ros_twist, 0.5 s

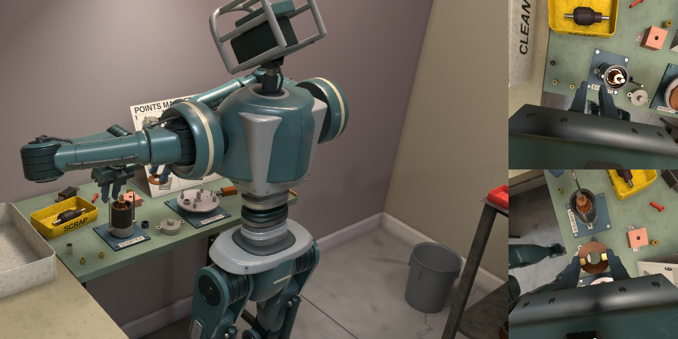R 392 71 995, 0 35 -94, 100 -1 0, 47. L 363 250 984, 24 -1 -97, 4 -100 2, 22. Base. Camera -1000 974 1891, 65 -61 -46, -64 -76 11

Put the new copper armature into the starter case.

right_twist: {linear: {x: -0.005, y: 0.204, z: 0.009}, angular: {x: 0.00, y: 0.00, z: -0.01}}
right_gripper: {position: 0.037}
left_twist: {linear: {x: -0.065, y: 0.154, z: -0.144}, angular: {x: -0.05, y: 0.34, z: 0.40}}
left_gripper: {position: 0.022}
cmd_vel: {linear: {x: 0.000, y: 0.000}, angular: {z: 0.000}}
